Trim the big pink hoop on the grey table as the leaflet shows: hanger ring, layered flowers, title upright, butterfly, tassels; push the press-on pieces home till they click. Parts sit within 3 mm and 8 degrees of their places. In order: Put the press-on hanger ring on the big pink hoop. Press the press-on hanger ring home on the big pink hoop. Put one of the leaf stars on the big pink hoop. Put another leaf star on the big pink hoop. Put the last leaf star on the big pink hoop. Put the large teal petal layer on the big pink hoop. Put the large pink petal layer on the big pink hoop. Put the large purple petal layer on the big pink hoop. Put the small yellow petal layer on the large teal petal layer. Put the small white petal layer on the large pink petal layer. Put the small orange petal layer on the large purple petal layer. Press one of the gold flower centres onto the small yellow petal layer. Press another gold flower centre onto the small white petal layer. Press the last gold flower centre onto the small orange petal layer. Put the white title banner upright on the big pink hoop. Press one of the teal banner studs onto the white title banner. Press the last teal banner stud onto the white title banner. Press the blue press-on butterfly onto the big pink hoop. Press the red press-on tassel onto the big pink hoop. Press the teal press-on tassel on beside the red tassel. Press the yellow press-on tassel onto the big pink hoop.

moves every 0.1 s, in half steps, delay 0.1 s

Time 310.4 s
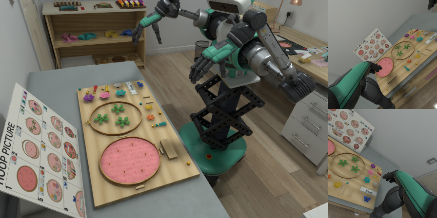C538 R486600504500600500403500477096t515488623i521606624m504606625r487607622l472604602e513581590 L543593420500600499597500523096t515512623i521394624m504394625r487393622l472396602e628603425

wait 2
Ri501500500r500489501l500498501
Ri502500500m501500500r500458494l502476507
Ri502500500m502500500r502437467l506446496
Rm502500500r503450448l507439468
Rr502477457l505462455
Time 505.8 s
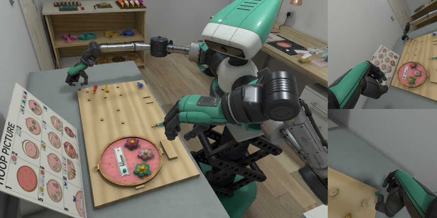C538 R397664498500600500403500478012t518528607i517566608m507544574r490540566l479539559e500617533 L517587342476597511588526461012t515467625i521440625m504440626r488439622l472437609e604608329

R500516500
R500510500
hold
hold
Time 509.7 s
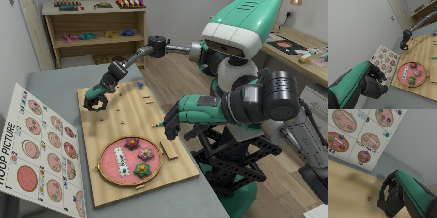C538 R436658439500600500400500492002t517534606i519556608m507546563r490543556l478542551e496611520 L517587342476597511588526461012t515467625i521440625m504440626r488439622l472437609e604608329

R561498406500508500500e497496423
R561498406500508500500e503498418
R563500407500506500500e507498415
R561500408500506500500e514496413
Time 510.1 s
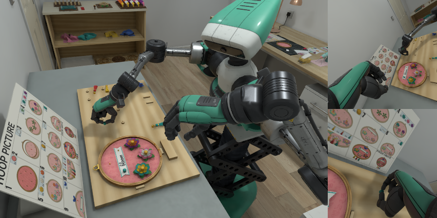C538 R449658419500600500400500497002t517534606i519556608m507546563r490543556l478542551e496611504 L517587342477597511588526461012t515467625i521440625m504440626r488439622l472437609e604608329

R561500408500506500500
R556502417500506500500
R549510430500504500500
R533518453500504500500
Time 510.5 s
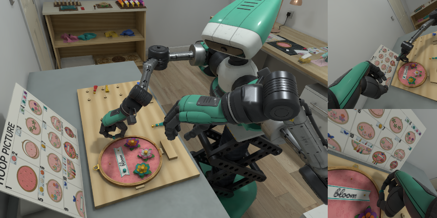C538 R462658400500600500400500502002t517534606i518556608m507546563r490543556l478542551e500611485 L517587341476597511588526461012t515467625i521440625m504440626r488439622l472437609e604608329

R514522477
R503518495
R500510502
R500502502
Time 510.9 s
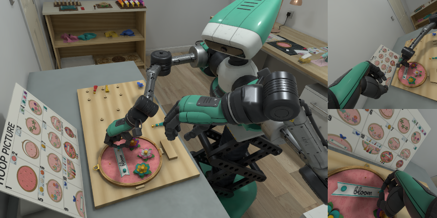C538 R466662394500600500400500504002t517534606i518556608m507546563r490543556l478542551e502613478 L517587341477597511588526461012t515467625i521440625m504440626r488439622l472437609e604608329

hold
hold
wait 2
R498502500t501505498
R498506500
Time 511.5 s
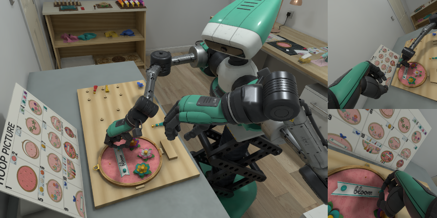C538 R466662394500600500400500503002t517534606i518556608m507546563r490543556l478542551e502613478 L517587342476597511588526461012t515467625i521440625m504440626r488439622l472437609e604608329

R499510498
R500512500
R500510500
hold
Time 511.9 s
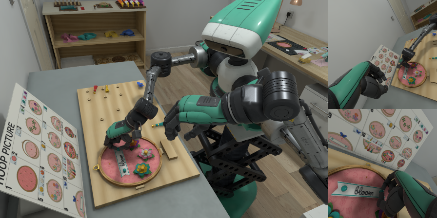C538 R465664393500600500400500503002t518534606i519556608m507546563r490543556l478542551e503614478 L517587341476597511588526461012t515467625i521440625m504440626r488439622l472437609e604608329

hold
hold
hold
R500500500t502507497i502492495m500499500l500500501
R500504500t502512494i503488492m500499501r500500501
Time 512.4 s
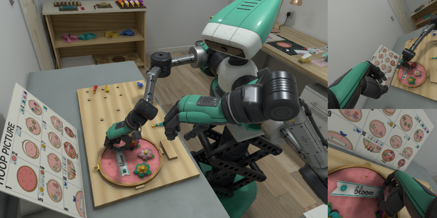C538 R465665393500600500400500503002t518534607i519556608m507546563r490543556l478542551e503614478 L517587342476597511588526461012t515467625i521440625m504440626r488439622l472437609e604608329

R502508500t502515492i503485490
R502512500t502516492i504484490
R500518500m500500499r500501499
R500520500e500502500
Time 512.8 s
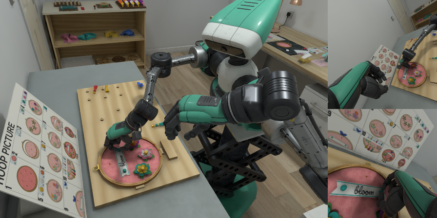C538 R465665393500600500400500503001t518534606i519556608m507545564r490542557l478542551e503615478 L517587342476597511588526461012t515467625i521440625m504440626r488439622l472437609e604608329

R500520500l501500499
R502518500
R502510500t501516491
R502502500
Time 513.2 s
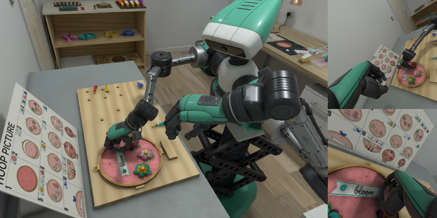C538 R465666394499600499400499503001t518534606i519556608m507545563r490543556l478542551e503614478 L517587342476597511588526461012t515467625i521440625m504440626r488439622l472437609e604608329

R502496500
R502494500
R502494500
hold
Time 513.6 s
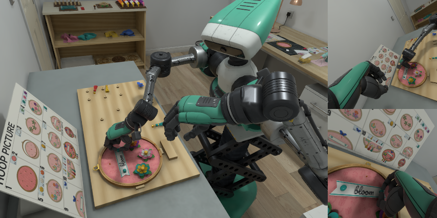C538 R465665394500600500400500503001t518534607i519556609m507545563r490543556l478542551e502614478 L516587341477597511588526461012t515467625i521440625m504440626r488439622l472437609e604608329

hold
hold
hold
R500500500t501509495i502492495
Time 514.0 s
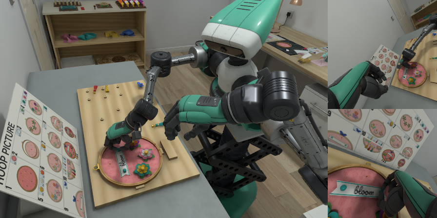C538 R465665394500600500400500503001t518534607i519555609m507545563r490543556l478542551e502614478 L517587342476597511588526461012t515467625i521440625m504440626r488439622l472437609e604608329

R500502500t501500500i500499500
Rt500499500i500501500
Rt500498500i500502500
R502498500t500497500i500503499
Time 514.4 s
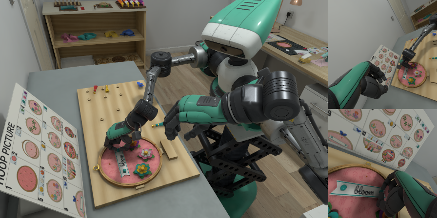C538 R465665393500600500400500503002t518533607i519556609m507545563r490543556l478542551e503614478 L517587342476597511588526461012t515467625i521440625m504440626r488439622l472437609e604608329

R501494502t500497500i500503500
R500476506t499492500i498510500m500499504r500498504l500498503
R501462519500498500500t499490500i498512500m500498507
R505466553500494502500t499494500m500499509r500498507l501498506
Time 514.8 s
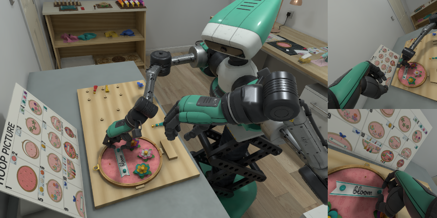C538 R465662394500600500400500503012t518527607i518564609m507544565r490542558l478541552e502613479 L517587341477597511588526461012t515467625i521440625m504440626r488439622l472437609e604608329

R508478589500492502500i500504499l500500504e468486601
R509488610500490502500i500501499m499501504l500500502e471490621
R512496615500490500500m499501502r500500502l500500502e481496623
R512500615502488500500m500500502r500500502e491500622
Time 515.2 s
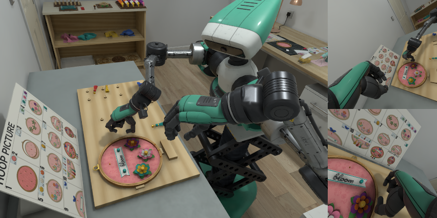C538 R467658413498600499400498497019t517523607i517570608m506543573r490541563l478540557e497610497 L517587342476597511588526461012t515467625i521440625m504440626r488439622l472437609e604608329

R512500615502488500500m500500501e503500623
R512500615502490500500r500500502l500500501e514502621
R512500615500490500500l500500501e527502621
R512502615500490500500e538502624
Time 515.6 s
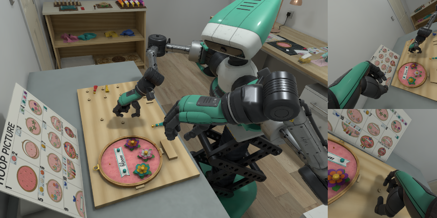C538 R469658437496600499401496489019t517523607i517570607m506543574r490541566l478540559e497610523 L517587341476597511588526461012t515467625i521440625m504440626r488439622l472437609e604608329

R510500614502488500500
R510500612502488500500l501499501
R510500612500490502500
R512500613500490502500
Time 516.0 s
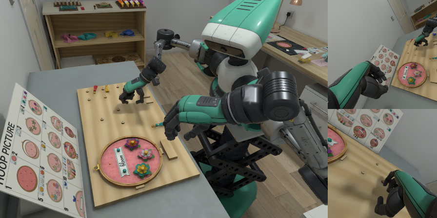C538 R472658461495600498402495480019t517523607i517570607m506543574r490541566l479539560e507611549 L517587342476597511588526461012t515467625i521440625m504440626r488439622l472437609e604608329

R512498615502488500500
R510498614502488500500
R510500612500490502500
R510500612500490502500
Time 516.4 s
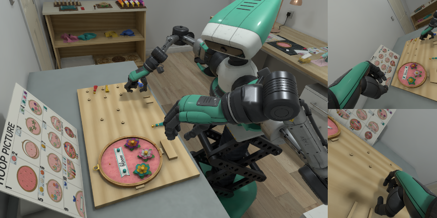C538 R474657485494600498404494472019t517523607i517570607m506543574r490541566l479539560e529613571 L517587342476597511588526461012t515467625i521440625m504440626r488439622l472437609e604608329

R511498610500490502500
R509500601500490502500e614500529
R509504585500492500500e594506518
R504512555500496500500
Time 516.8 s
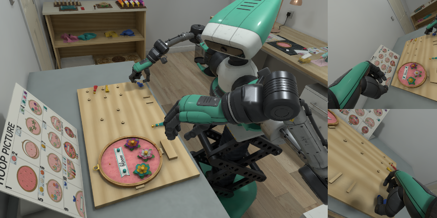C538 R476658508492600497407492465019t517523607i517570607m506543574r490541566l479539560e556612582 L517587342476597511588526461012t515467625i521440625m504440626r488439622l472437609e604608329

R501518529500498500500
R501514511
hold
hold
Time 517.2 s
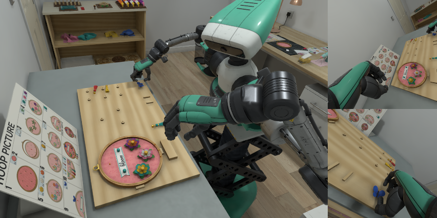C538 R477660513493600497407492464019t517523607i517570607m506543574r490541566l479539560e564613582 L517587342477597511588526461012t515467625i521440625m504440626r488439622l472437609e604608329

hold
R500500500
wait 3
R498510501
R498522501
R498526501
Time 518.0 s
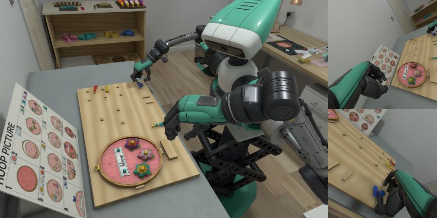C538 R476661513493600497407492464019t517523607i517570607m506543574r490541566l479539560e564613582 L517587342476597511588526461012t515467625i521440625m504440626r488439622l472437609e604608329

R500524500
R500516500
R500510500
R500506500
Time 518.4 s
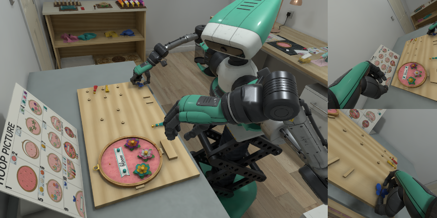C538 R476666513493600497407492464019t517523607i517570607m506543574r490541566l479539560e564613582 L517587342476597511588526461012t515467625i521440625m504440626r488439622l472437609e604608329

hold
hold
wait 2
Rt500505499i500495500
hold
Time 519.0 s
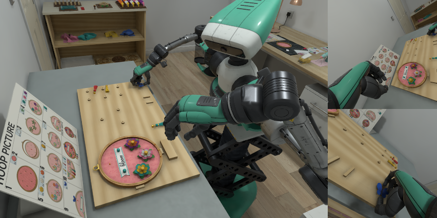C538 R476667513493600497407492464019t517523607i517570607m506543574r490541566l479539560e564613582 L517587342476597511588526461012t515467625i521440625m504440626r488439622l472437609e604608329

Ri501495500
Rt501502500i501495500
Ri500495500
Rt500502500i500495500
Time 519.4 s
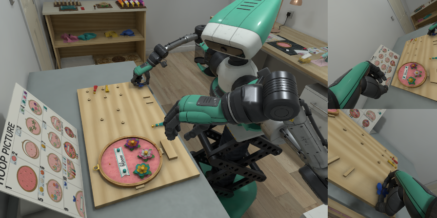C538 R476667513493600497407492464010t517528606i518564608m506543574r490541566l479539560e564613582 L517587342476597511588526461012t515467625i521440625m504440626r488439622l472437609e604608329

Rt500503500i501495500
Rt499500500i501495500
Rt500499500i501495500
Rt500502499i500498499
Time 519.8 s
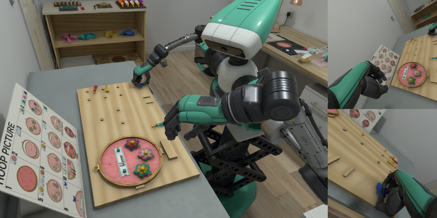C538 R476667513493600497407492464008t517528607i519559609m506543574r490541566l479539560e564613582 L517587342476597511588526461012t515467625i521440625m504440626r488439622l472437609e604608329

Rt501506498i500497497m500500499r500500498l500501498
Rm500500497r500500497l500500497
Rt500504499
Rm500500497r500500497l500500497
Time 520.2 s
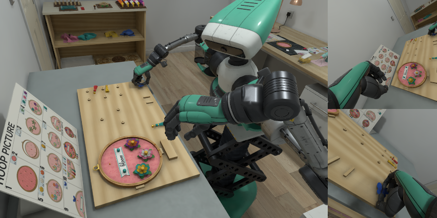C538 R476667513493600497407492464006t518531606i518560608m506544572r490541564l479539558e564613582 L517587342476597511588526461012t515467625i521440625m504440626r488439622l472437609e604608329

hold
Ri501495498m500500497r500501498
hold
R498490500
R499470496
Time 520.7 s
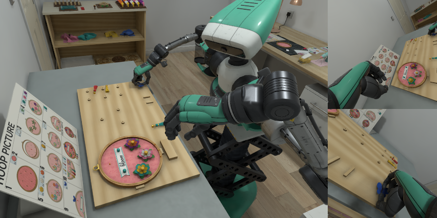C538 R476666513493600497407492464006t518531607i518560608m506544568r490541561l479539555e564613582 L517587342476597511588526461012t515467625i521440625m504440626r488439622l472437609e604608329

R496454474
R493456440t500503498i501494497m500501499r499500498l500501499
R490468413t500505497i501492496m500501498l500501498
R487484398500498500500
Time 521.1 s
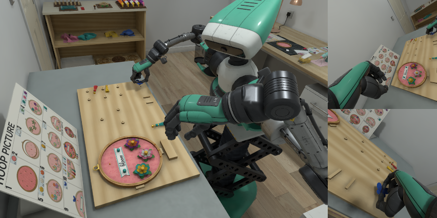C538 R475658505493600497407492464006t518531607i518560609m506544567r490541560l479540555e558613582 L517587342476597511588526461012t515467625i521440625m504440626r488439622l472437609e604608329

R487496391t500507497i502491496m500500497r500501498l500501498
R487500389
R487500389e387496440
R487498389t500507496m500501499r500501498l500501499
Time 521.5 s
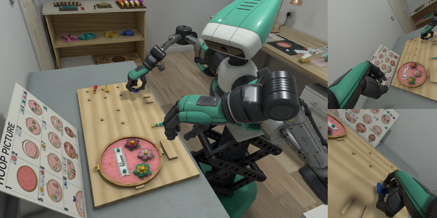C538 R472657482493600497407492463006t518531607i518560609m506544564r490542558l478541552e534613574 L517587342477597511588526461012t515467625i521440625m504440626r488439622l472437609e604608329

R487498391498498500500
R489500390498498500500
R489500392
R487498389e432494402
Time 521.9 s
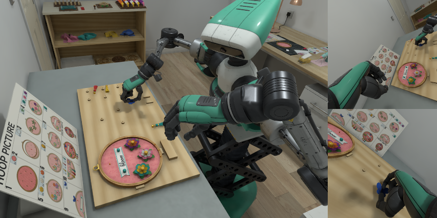C538 R470657458494600496408493462006t518532607i519560609m506545563r490543557l478542551e513612557 L517587342477597511588526461012t515467625i521440625m504440626r488439622l472437609e603608329

R487498389e444492399
R487498389498498501500e454496399
R489500392e462500397
R487500391e471500395
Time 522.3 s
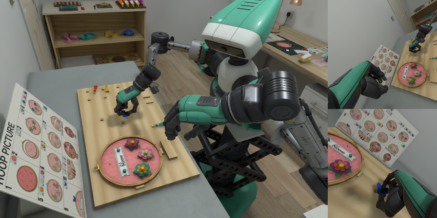C538 R467657435494600496408493462006t518532607i519560609m506545563r490543556l478542551e500611535 L517587342477597511588526461012t515467625i521440625m504440626r488439622l472437609e604608329

R487498391e480500394
R487498391e490500394
R487498391498498501500e498502394
R487498391e507502394
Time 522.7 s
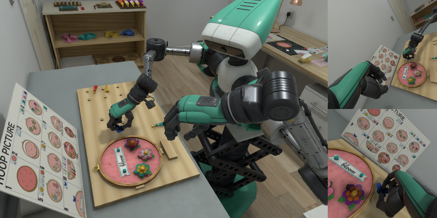C538 R464657411494600496408493462006t518532607i519560609m506545563r490543556l478542551e495611511 L517587342476597511588526461012t515467625i521440625m504440626r488439622l472437609e604608329

R486500393e513502394
R486500393498498501500e523502394
R486502401t500506497i501490494m500500499r500500499l501500499
R488506418
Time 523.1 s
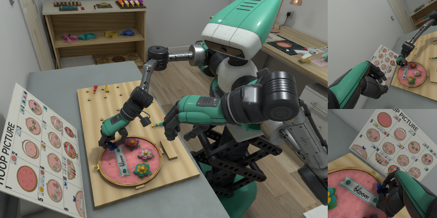C538 R461658388494600495408493461006t518532607i518561609m506545563r490543556l478542551e499611488 L516587341477597511588526461012t515467625i521440625m504440626r488439622l472437609e604608329

R491516446
R494522474
R495520495
hold
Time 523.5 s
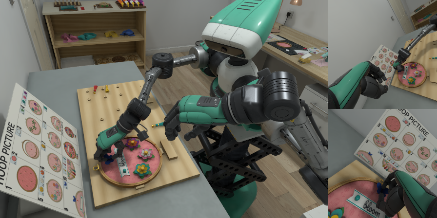C538 R460661378494600495408492461006t518532607i518560609m506545563r490543556l478542551e504614474 L517587341477597511588526461012t515467625i521440625m504440626r488439622l472437609e604608329

hold
hold
hold
hold
R500504502497502505500
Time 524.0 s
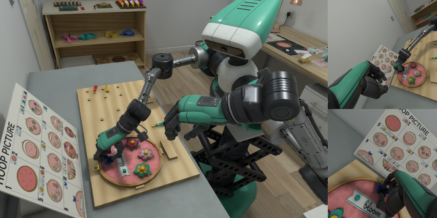C538 R460662378493600495408492461006t518532607i518560609m506545563r490543556l478542551e504614474 L517587341476597511588526461012t515467625i521440625m504440626r488439622l472437609e604608329

R501508502495504511500
R502512500
R502514500499502504500
R500510500
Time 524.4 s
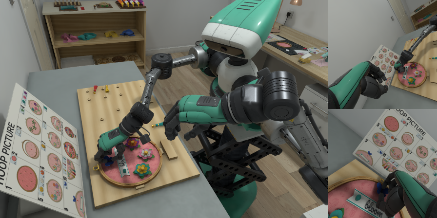C538 R460664378488599492408486462006t518532607i518560609m506545563r490543556l478542551e504615476 L517587342476597511588526461012t515467625i521440625m504440626r488439622l472437609e604608329

R500504502500500500500
hold
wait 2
R500506500i502489493
R500512500
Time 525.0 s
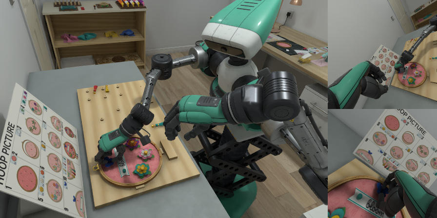C538 R460665378488599492408486463006t518532606i518560609m506545563r490543556l478542551e504616476 L517587341476597511588526461012t515467625i521440625m504440626r488439622l472437609e604608329

hold
Rt500506498
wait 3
R498514500
R498520500
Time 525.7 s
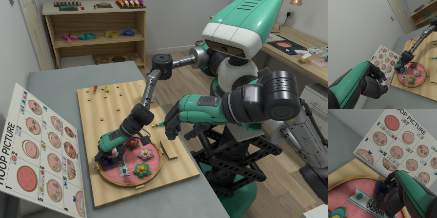C538 R460665378487599492408485463006t518532606i518561609m506545563r490543556l478542551e504616476 L517587342476597511588526461012t515467625i521440625m504440626r488439622l472437609e604608329

R500526500
R498530500e500504498
Rt501507498i502489496
R498524501
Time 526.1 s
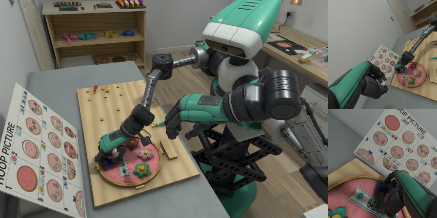C538 R460666378487599491409484463006t518532605i518562608m506545563r490543556l478542551e504616476 L517587342476597511588526461012t515467625i521440625m504440626r488439622l472437609e604608329

R498514501
R498504501
R498498500
R498494500
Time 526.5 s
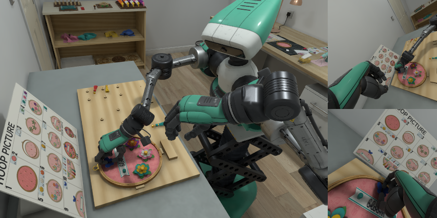C538 R460665378487599492408485463006t518532606i518561609m506545563r490543556l478542551e503616476 L517587341476597511588526461012t515467625i521440625m504440626r488439622l472437609e604608329

R500494500
hold
hold
R500498500
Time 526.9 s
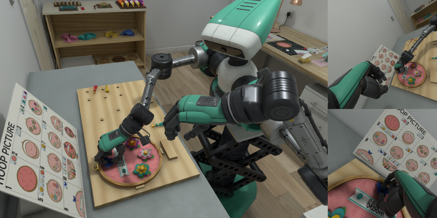C538 R460665378488599492408486463006t518532606i518561609m506545563r490543556l478542551e504615476 L517587341476597511588526461012t515467625i521440625m504440626r488439622l472437609e604608329

hold
hold
R500502500t500506497i501492496
R500504500t500502499i500497499
Rt500499500i500501500
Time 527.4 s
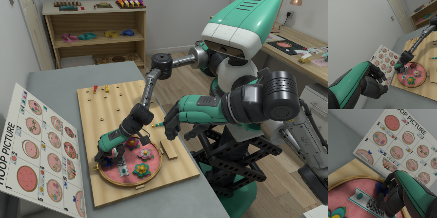C538 R460665378488599492408486463006t518532606i518561610m506545563r490543556l478542551e504615476 L517587342476597511588526461012t515467625i521440625m504440626r488439622l472437609e604608329

Rt500498500
R500498500t500497501i500502500
R500494500t500497500i500503500
R502478500t500495500i499508499m500499502r500499501l500499501
R501458502t499494500i499509498m500499505r500499502l501497503
